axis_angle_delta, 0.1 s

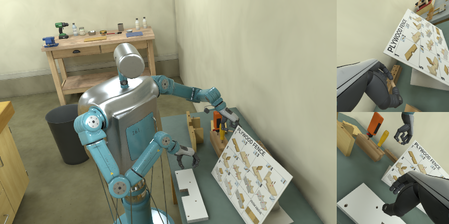R 355 66 118, 3 4 -100, 66 75 5, 40, tips 15 19 124, 21 74 125, 4 75 126. L 446 341 190, 4 -3 -100, -98 -17 -3, 14, tips 17 -26 106, 17 -66 108, 6 -45 65. Base. Camera 1045 -876 1055, -56 68 -47, 79 60 -8

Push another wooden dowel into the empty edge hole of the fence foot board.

right position: 0.0 0.0 0.0; gripper: 4.1; thumb: 0.0 0.0 0.0; index: 0.0 0.0 0.0; middle: 0.0 0.0 0.0
left position: -2.6 -3.7 -3.4; rotation: 0.13 -0.19 0.97 7.7; gripper: 1.1; thumb: -0.1 -0.1 -0.1; index: 0.1 0.5 -0.2; middle: 0.0 0.0 0.0
base: 0.0 0.0 0.0
